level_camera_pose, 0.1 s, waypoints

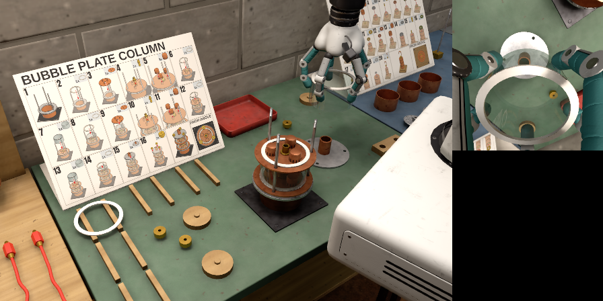R 243 479 888, 0 100 -1, -56 1 83, 94, tips 0 -56 147, 52 -17 147, 32 44 147, -32 44 147, -53 -17 147. Base. Camera 679, 0 60 80, 100 0 0
R561620472500600499444501583094t500500500i500500500m500500500r500500500l500500500 B500500500

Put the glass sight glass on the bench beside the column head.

R563645474500600500443500582079t500506499i490503499m493493499r506492499l510504499
